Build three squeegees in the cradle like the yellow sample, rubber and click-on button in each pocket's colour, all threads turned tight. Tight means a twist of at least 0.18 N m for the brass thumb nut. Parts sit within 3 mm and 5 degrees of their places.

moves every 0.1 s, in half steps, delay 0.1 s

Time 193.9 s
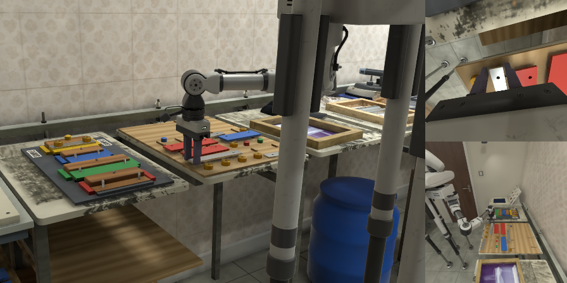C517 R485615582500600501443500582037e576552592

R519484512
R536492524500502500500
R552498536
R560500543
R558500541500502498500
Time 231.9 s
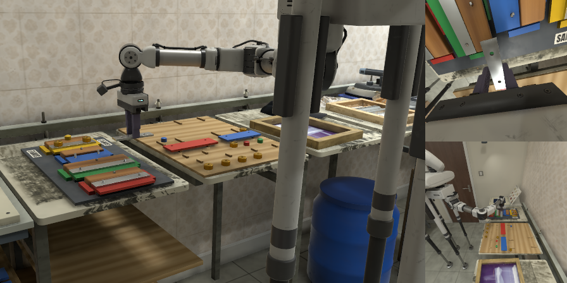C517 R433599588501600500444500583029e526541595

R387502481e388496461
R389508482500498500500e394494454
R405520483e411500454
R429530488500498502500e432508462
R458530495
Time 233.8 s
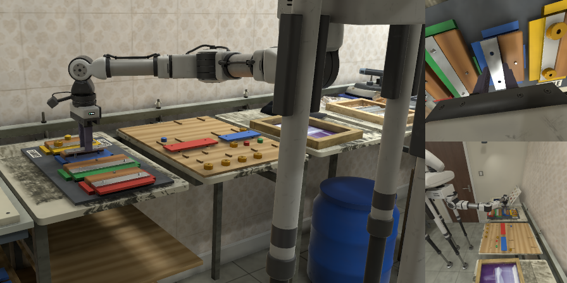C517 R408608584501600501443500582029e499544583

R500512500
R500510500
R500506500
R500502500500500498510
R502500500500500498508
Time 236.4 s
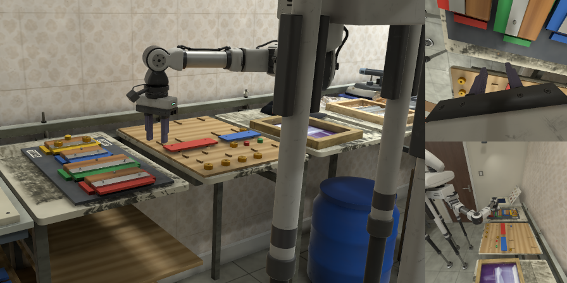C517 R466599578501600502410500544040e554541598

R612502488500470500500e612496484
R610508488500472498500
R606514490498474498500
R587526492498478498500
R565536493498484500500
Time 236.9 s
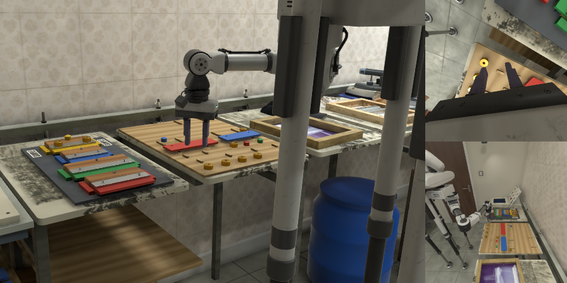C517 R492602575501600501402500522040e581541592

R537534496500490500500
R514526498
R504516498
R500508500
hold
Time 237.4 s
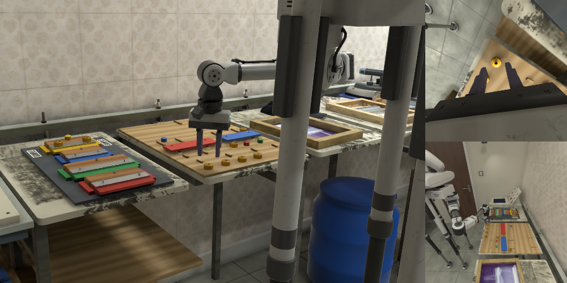C517 R497607575501600501402500518040e587544589

hold
hold
R500514500
R500528500498500498500
R498534500
R498530500
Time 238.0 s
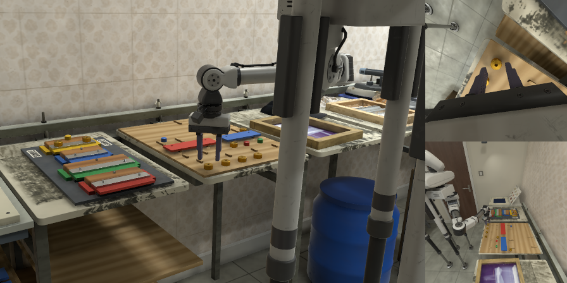C517 R497612575502600500402502518040e586546589

R500524500
R500518500e500500500
R500510500
hold
hold
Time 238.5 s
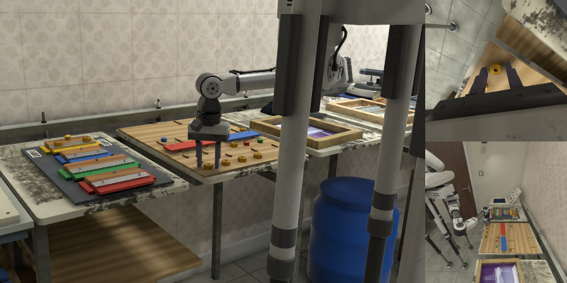C517 R497616575502600501402502518040e585547589

R500500500500500500460
hold
hold
hold
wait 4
R500482500
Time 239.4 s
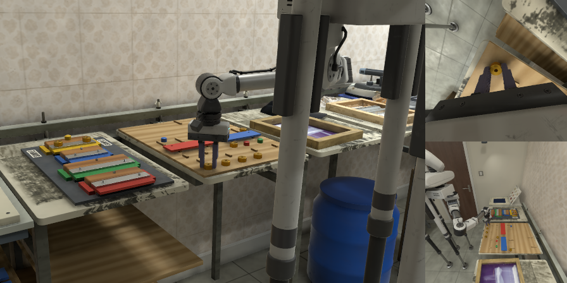C517 R497616575502600501402502518024e585547589

R498462498
R491440491500498500500
R478432483500494500500
R457438467500488500500
R439454453500482500500
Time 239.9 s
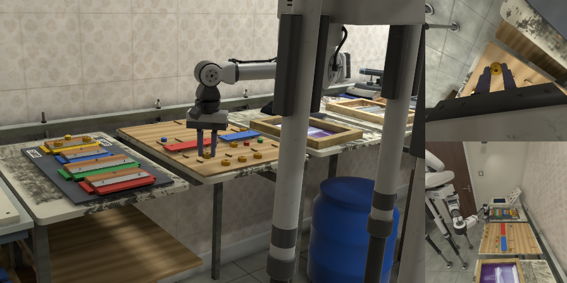C517 R494604572501600501401501515024e580541592

R422476443500478500500
R412490438500478500500e378498527
R411498434498476500500e373502518
R411500434500476502500e374500508
R411502436500476502500e379504501
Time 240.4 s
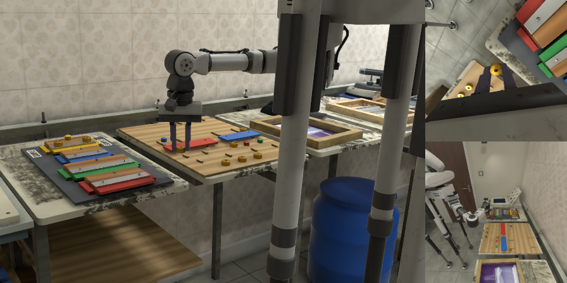C517 R473599557502600501400502496024e550541598

R413502436500478502500e382500493
R424506443498480500500
R439512455500484500500
R461516471500490502500
R479516486500494502500
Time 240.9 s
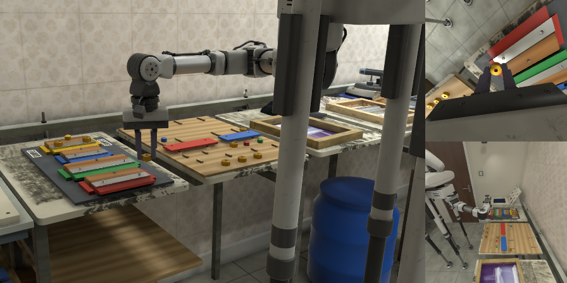C517 R454601543502600501402502478024e526542595

R492510495
hold
hold
R500500500
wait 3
R497514506
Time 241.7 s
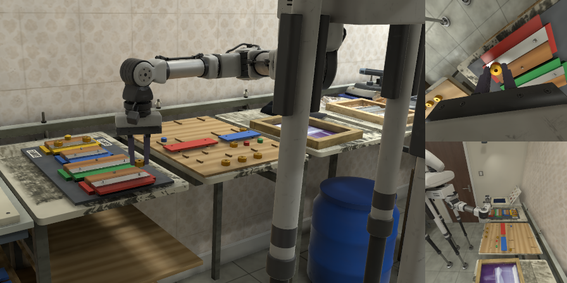C517 R453603542501600501403501477024e525543595

R497528510498500500500
R497530508
R497522506
R498516502
R500512500
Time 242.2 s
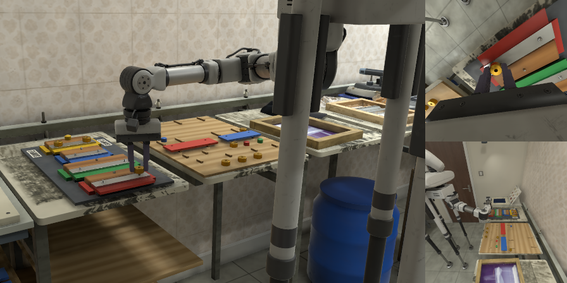C517 R452609544501600500403501477024e526546595

R500508500
hold
hold
R500506500500544502500
R500506500500588502500e504520496
R500506500500612500500
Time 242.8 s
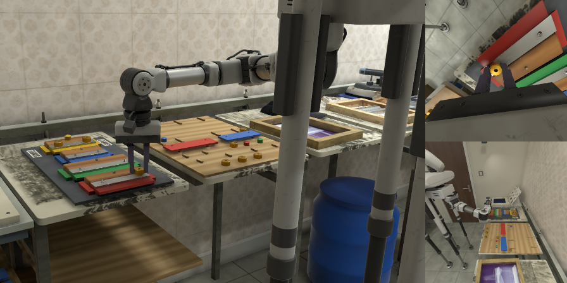C517 R452609544501600500400501505024e527548595

R500506500500614500500
R498506500500614500500e505530494
R498506500500614500500
R498506500500614500500
R498506500500614500500e503532492
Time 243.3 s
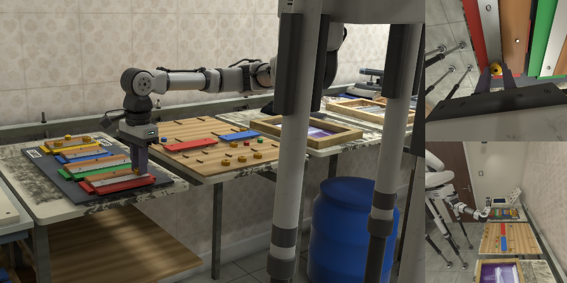C517 R452609543501600500449501586024e528556593

R498506502500614500500
R498506502500614500500
R498506502500614500500e501516494
R498506502500616500500e498496500
R498506502502616500500
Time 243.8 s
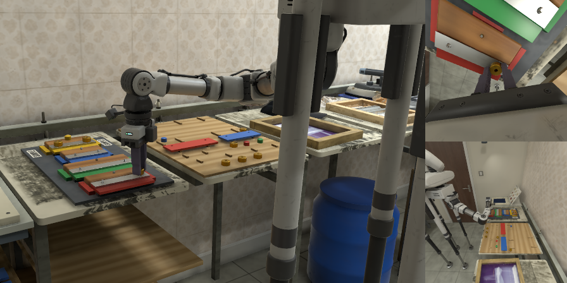C517 R452609543501600500544500590024e528560592

R498506502502614500500e498504498
R498506502500614500500e500496502
R498506504500614500500
R500506504500614500500e500496500
R500506504500614500500e502492502
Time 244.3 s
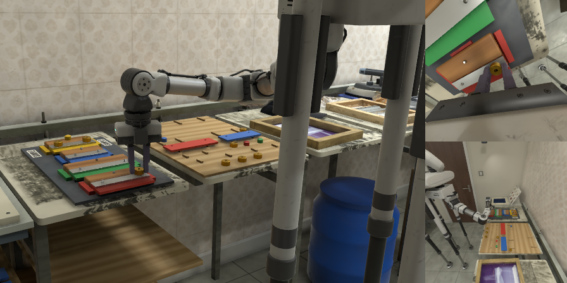C517 R452609543501600500600499503024e528561591

R500506504500614500500
R500506504500608498510
R500506504500576498509
hold
R500506502502470500500e499484506
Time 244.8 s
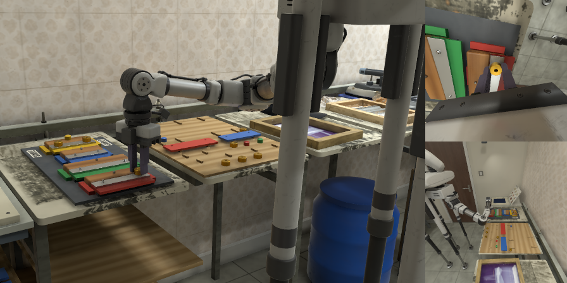C517 R452610543501600500583499444034e529565590

R500500500500416500500
R500498498500388500500e496460514
R500500498500382500500
R500500500500382500500e497462512
R500500500500382500500
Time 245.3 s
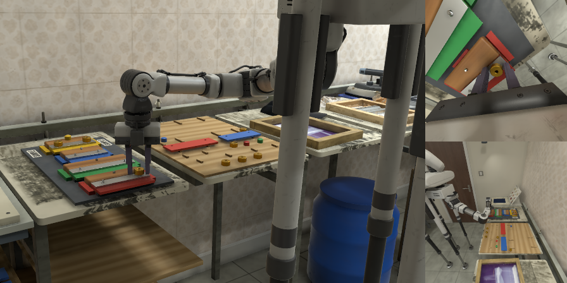C517 R452610543501600500596499528033e528556593

R500498500500382500500
R502500498498382500500e495468506
R500500498498382500500
R500500500500382500500
R500500500500382500500e494472503
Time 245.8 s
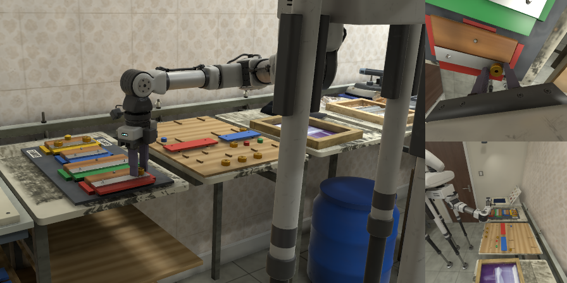C517 R452610543501600500514500599033e527549594

R500500500500382500500
R500498502500382500500
R500500500500382500500e498476504
R500500500500382500500
R500500500500382500500e494472501
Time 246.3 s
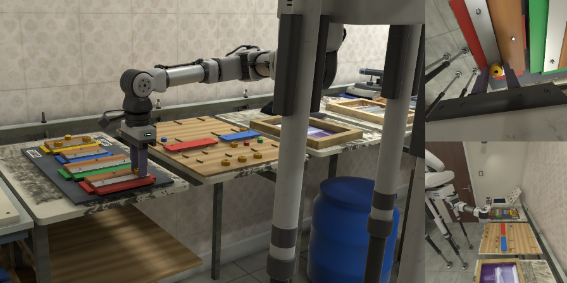C517 R452610543501600500429500571033e526543595

R500500500498382500500
R500500500500382500500
R500500500500382500500e498480502
R500500500500382500500
R500500500500382500500
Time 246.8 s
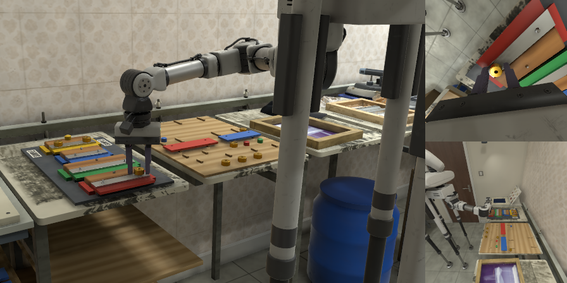C517 R452610544501600500403501475033e525537595

R500500498498382500500e496484500
R500500498498382500500
R500500500500382500500e496482500
R500500500500382502500
R500500500500382502500e498482500
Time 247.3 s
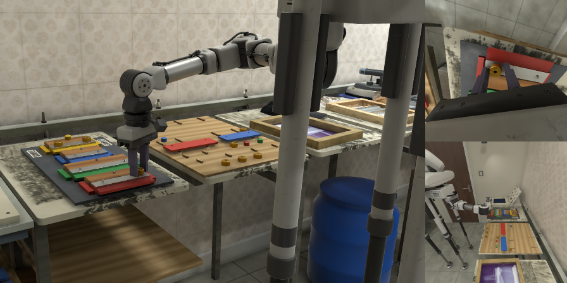C517 R452610543501600500472500404033e524533595

R500500500500382500500
R500498500500390500500
R500498500500428500500
hold
hold
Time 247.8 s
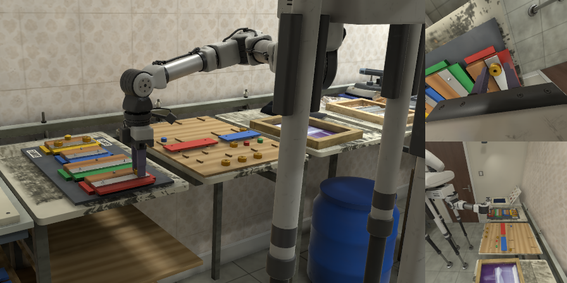C517 R452610543501600500544500410033e524532595

hold
R500500500500506500467
R500500500500518500500e500498502
R500500500500554500500
R500500500500590500500e500504500
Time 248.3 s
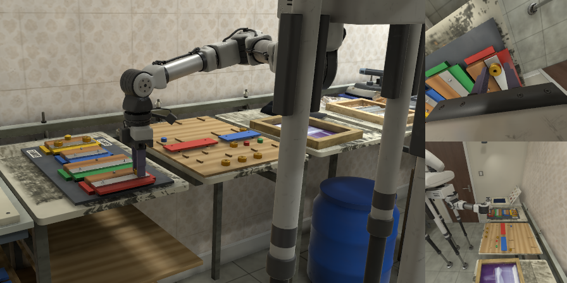C517 R452610543501600500528500404025e524532595

R500500500500610500500
R500500500500614500500
R500500500500616500500e502512500
R500500500500616500500
R500500500500614500500
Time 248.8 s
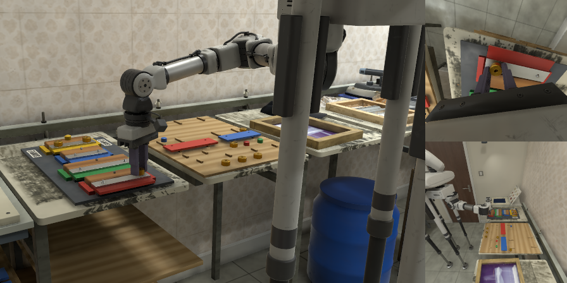C517 R452610544501600500435501424025e524535596

R500500500500614500500e504514500
R498500500500616500500
R498500500500616500500
R500500500500616500500e502520498
R500500500500614500500
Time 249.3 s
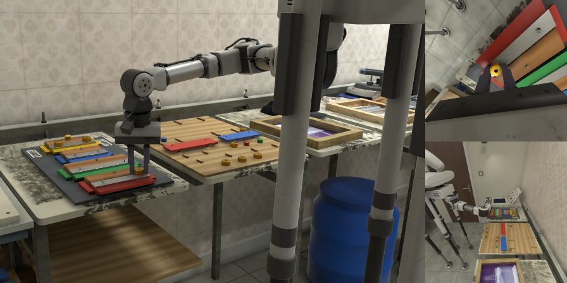C517 R452610544501600500401501514025e526539595

R498500500500614500500e500516498
R498500500500616500500
R498500500500616500500e502520498
R498500500500616500500
R498500500500616500500e504520498
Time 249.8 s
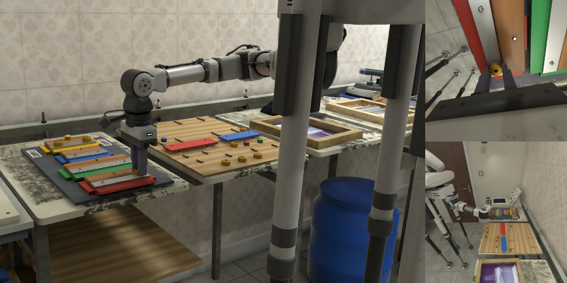C517 R452610544501600500459500591025e526545595

R498500500500616500500
R498500500500616500500
R498500500500616500500e502524496
R498500502500614500500
R498500502500614500500
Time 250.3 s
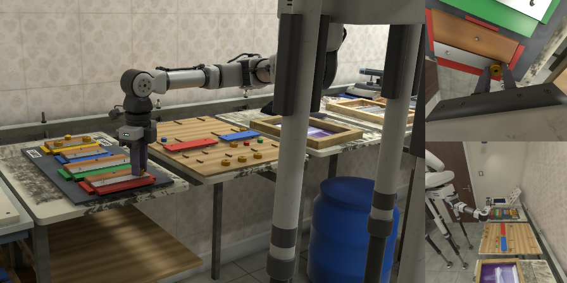C517 R452610543501600500556500583025e527551594

R498500502502616500500e503528494
R498500502502616500500
R498500502500616500500e503528492
R500500504500616500500
R500500504500616500500e503530490
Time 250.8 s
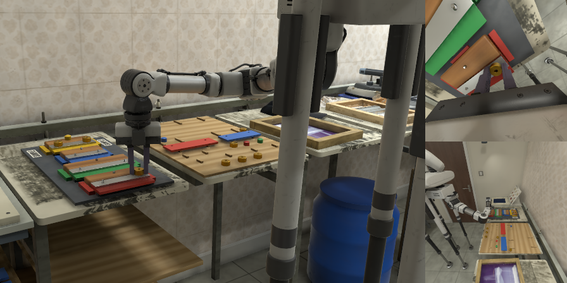C517 R452610543501600500599499486025e528559592

R500500502502608500510
R500500502502576500508
R500500502500532500500
R500500502500468500500
R500500500500414500500e497468510
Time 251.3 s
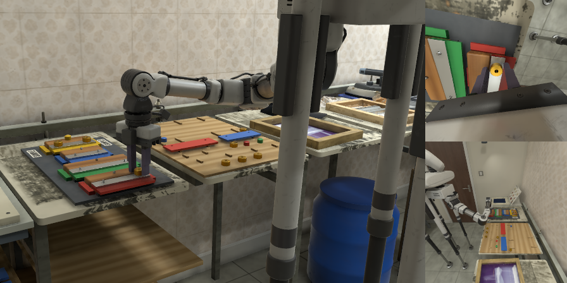C517 R452610544501600500588499453033e529563591

R500500498500386500500
R500500498500382500500e495460511
R500502498500382500500
R500500500500382500500
R500500500500382500500e497468508
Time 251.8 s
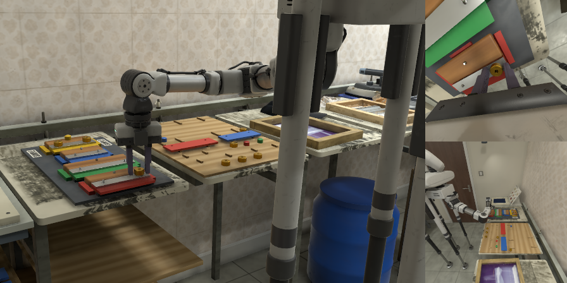C517 R452610543501600500586499550033e528554593

R500500500500382500500
R500498500500382500500
R500500498500382500500e494472503
R500500500500382498500
R500500500500382500500e496472504
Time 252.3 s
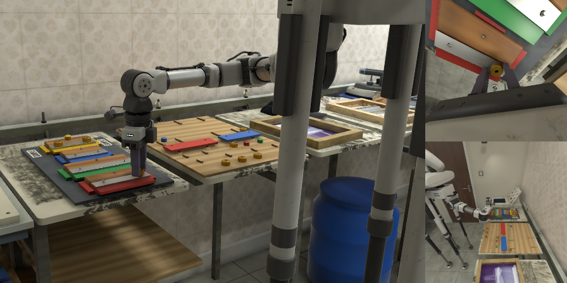C517 R452610543501600500501500600033e526547595

R500500500498382500500
R500500500500382500500e494474501
R500500500500382500500
R500500500500382500500
R500500500500384500500e496476502
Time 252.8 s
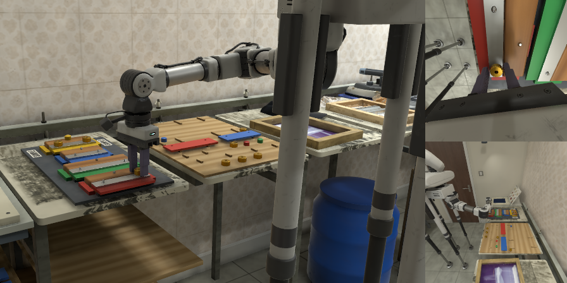C517 R452610543501600500414501551033e526541595

R500500500500382500500
R500500498500382500500
R500500498498382500500e496486500
R500500500498382500500
R500500502500382500500e496482500
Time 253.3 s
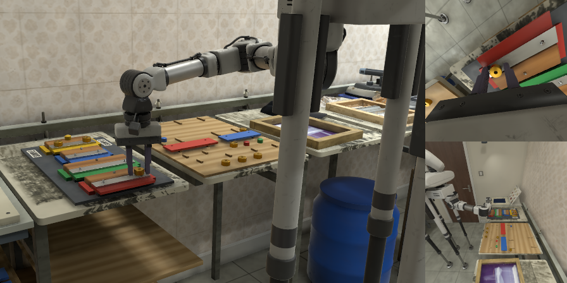C517 R452610543501600500417501444033e525536595

R500500500500382500500
R500500500500382500500e494478499
R500500500498382500500
R500498500500382502500e496482500
R500498500498382502500
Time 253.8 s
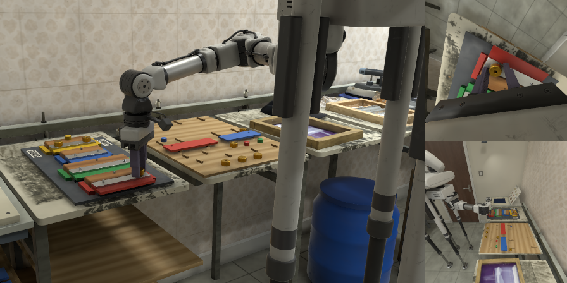C517 R452610543501600500496500400033e524532595

R500500500500390500500
R500502500500428500500
hold
hold
hold
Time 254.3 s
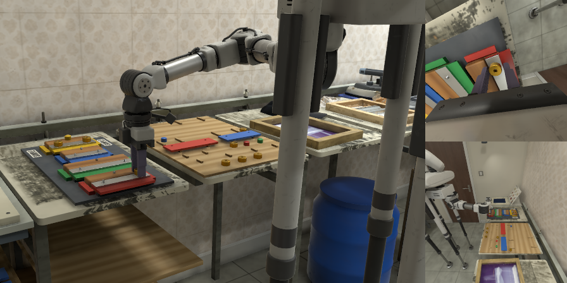C517 R452610543501600500547500412033e524531595

R500500500500506500467
R500500500500518500500e500496500
R500500500500554500500
R500500500500590500500e500504500
R500500500500610500500
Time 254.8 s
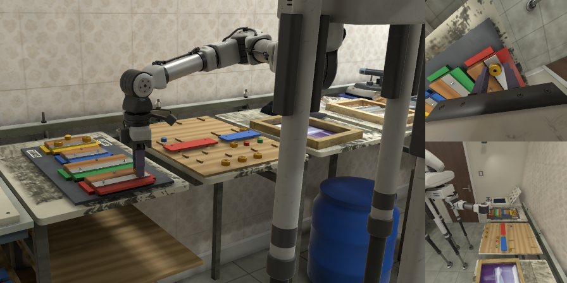C517 R452610543501600500504500400033e524532595

R500500500500616500500
R500500500500616500500e502512500
R500500500500616500500
R500500500500616500500
R500500500500616500500e504516500
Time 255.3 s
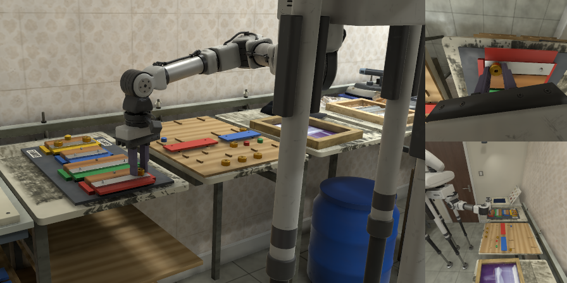C517 R452610544501600500423501436025e525535596

R500500500500616500500
R500500500500616500500
R500500500500616500500e500516498
R498500500500616500500
R498500500500616500500
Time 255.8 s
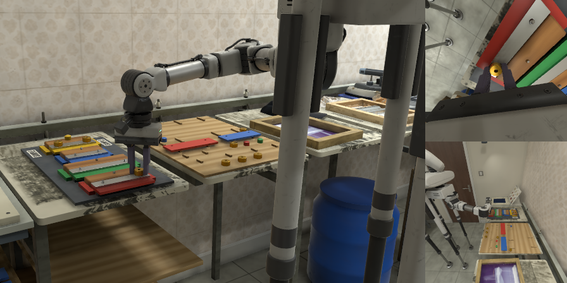C517 R452610544501600500405500532025e526540595

R498500500500616500500e500516498
R498500500500616500500
R498500500500616500500
R498500502500616500500e502526496
R496500502500616500500
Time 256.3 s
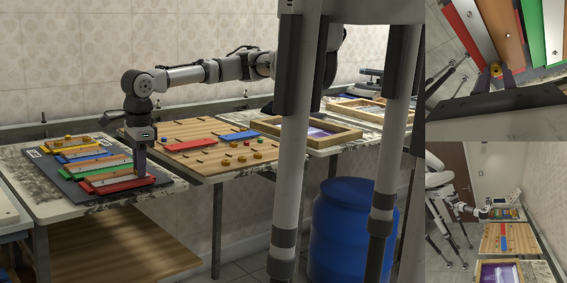C517 R452610543501600500477500597025e527545595

R496500502500616500500e500522496
R498500500500616500500
R498500500500616500500e504524496
R498500502500618500500
R498500502500616500500
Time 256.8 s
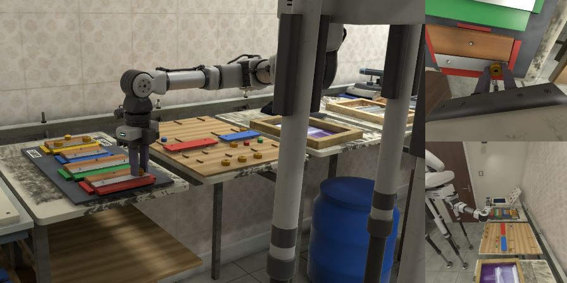C517 R452610543501600500571499570025e527552594

R498500502502616500500e503528494
R498500502502616500500
R498500502502616500500e503528492
R500500504500616500500
R500500504500610500510e503530490
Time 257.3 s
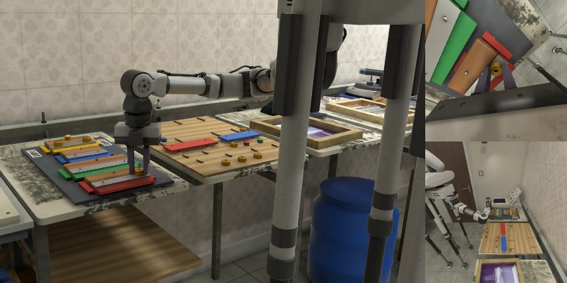C517 R452610543501600500597499477025e528560592

R500500502502578500508
R500500502502532500500
R500500500500468500500
R500500500500414500500e497474508
R500500500500388500500
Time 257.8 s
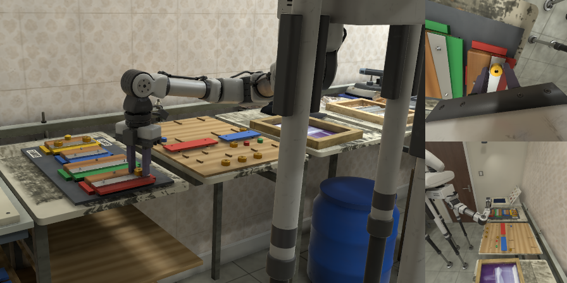C517 R452610543501600500595499470033e528561592

R500500500500382500500e497460512
R500500498500382500500
R500500498500382500500
R500500498500382500500e495466508
R500500500500382500500
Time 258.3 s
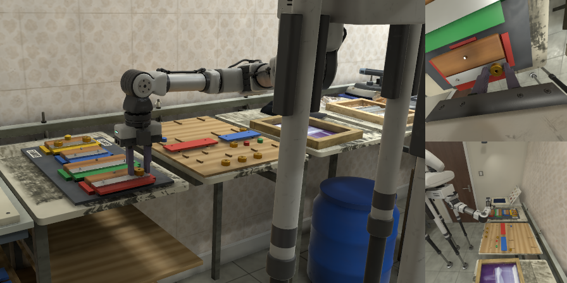C517 R452610543501600500567499574033e527552594

R500498500500382500500
R500500500500382498500e497474506
R500500500500382498500
R500500500500382500500e496472504
R500500498498382500500
